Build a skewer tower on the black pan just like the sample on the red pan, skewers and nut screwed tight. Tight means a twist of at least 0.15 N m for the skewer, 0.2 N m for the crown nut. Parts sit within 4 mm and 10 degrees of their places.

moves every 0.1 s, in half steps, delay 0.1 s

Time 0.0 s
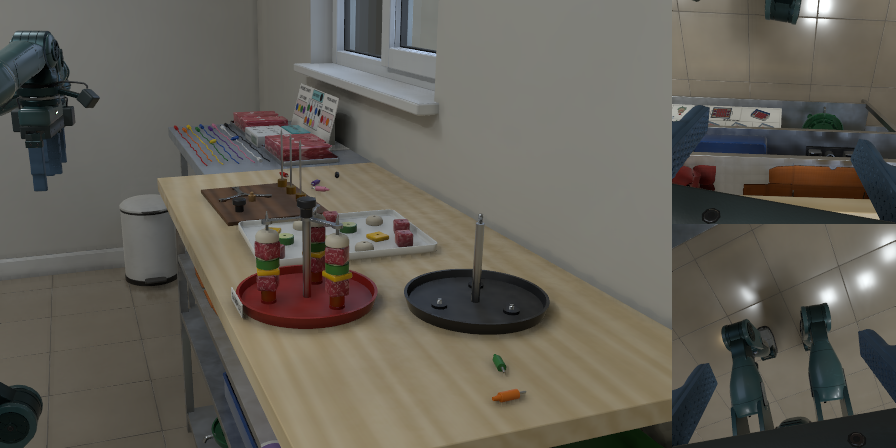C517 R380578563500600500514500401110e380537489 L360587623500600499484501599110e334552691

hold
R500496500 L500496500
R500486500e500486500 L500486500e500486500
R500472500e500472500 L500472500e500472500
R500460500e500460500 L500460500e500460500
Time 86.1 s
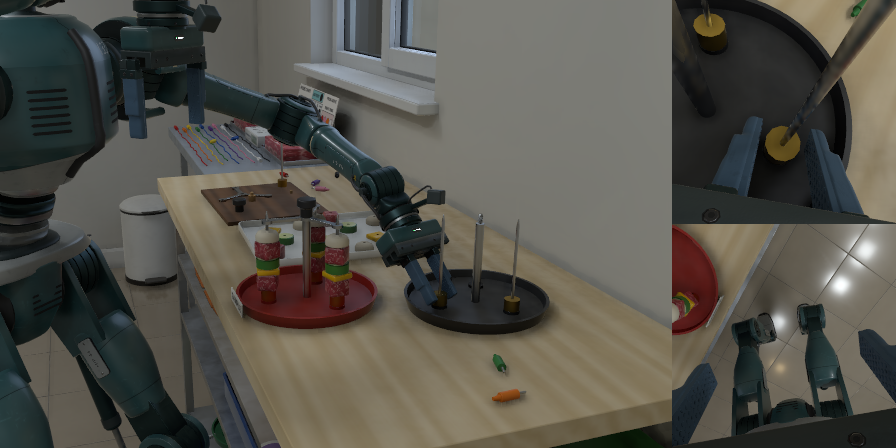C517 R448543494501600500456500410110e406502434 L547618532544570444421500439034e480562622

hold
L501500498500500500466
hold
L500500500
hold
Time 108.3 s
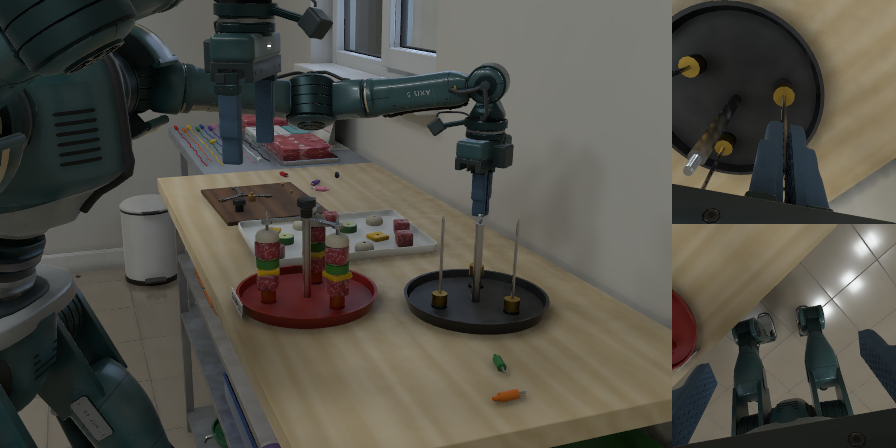C517 R479543461500600500480500402110e454502391 L564590555500600499561501580004e492546576

hold
hold
L501502498
L500506496
L499512497
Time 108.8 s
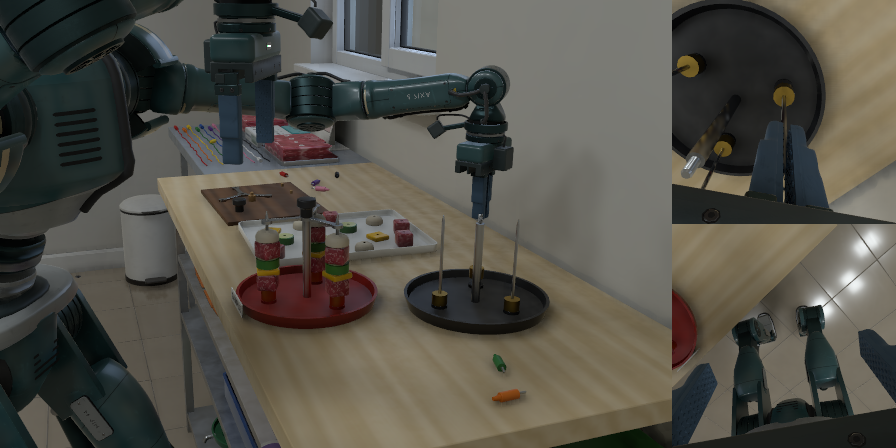C517 R479543461500600500480500402110e454502391 L564591555500600499560500580004e492546575

L500512500
hold
hold
L501500498
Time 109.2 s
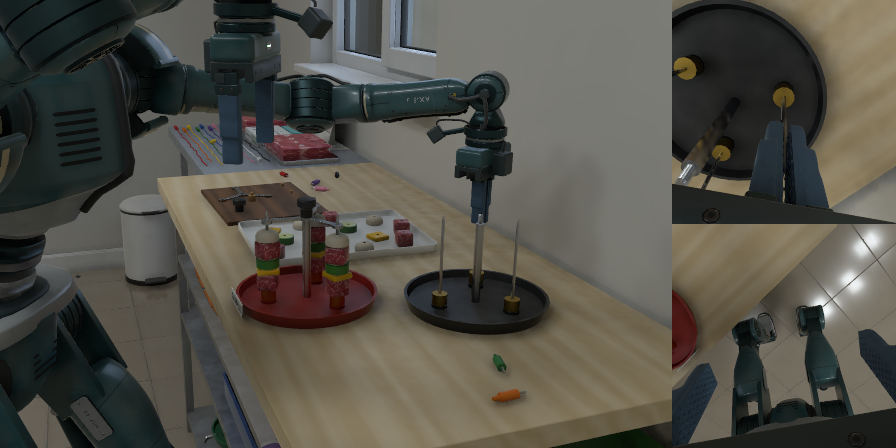C517 R479543461501600500481500402110e454502391 L564593555500600499560500580004e491547575

hold
L501500498498508499500
L501500498498546499500
L501500498500586500500
L501500498500606500500
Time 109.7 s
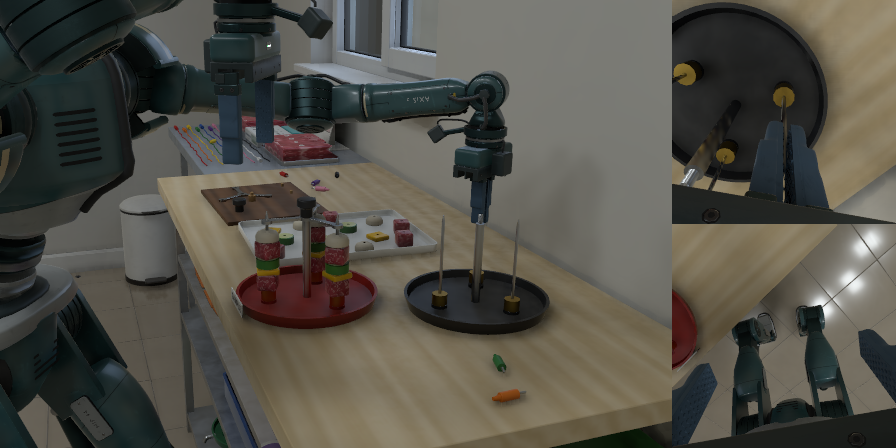C517 R479543461501600500481500402110e454502391 L564593555500600499577500564004e491547576

L501500498500610500500
L501500498500612500500
L499500497500610500500
L499502497500610500500
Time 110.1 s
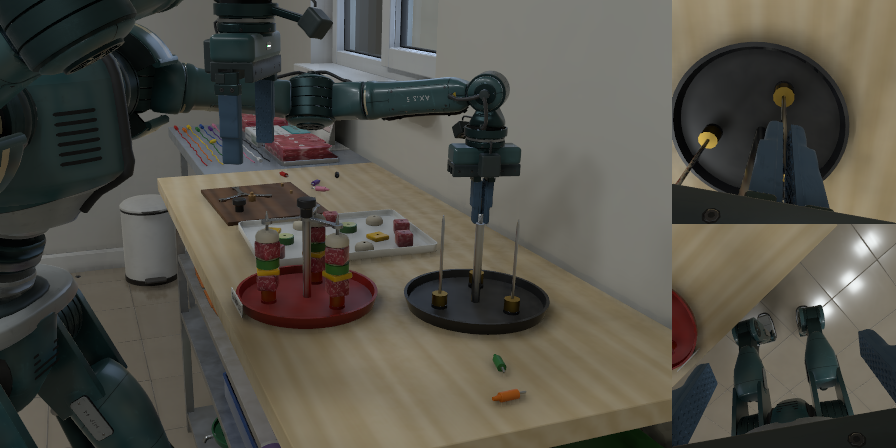C517 R479543461500600500481500402110e454502391 L564593555500600499600500499004e491546576

L499502497500612500500
L499502497500612500500
L499502497500610500500
L499502497500610500500
